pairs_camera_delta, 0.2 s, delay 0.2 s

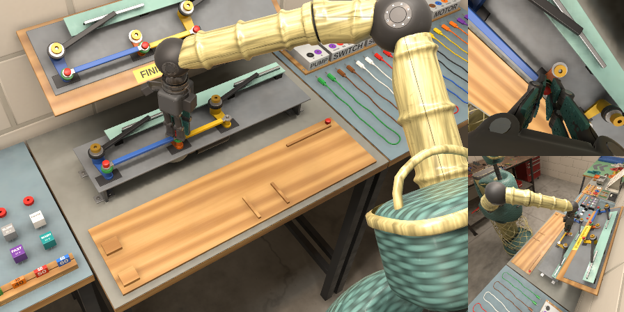R -142 -67 1361, -4 66 75, 46 -66 60, 12. Camera 1120, 3 -66 -75

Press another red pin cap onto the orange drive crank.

position x=+0 y=+6 z=+7 rotation rx=-0.4 ry=+0.1 rz=-0.2 grip=-12
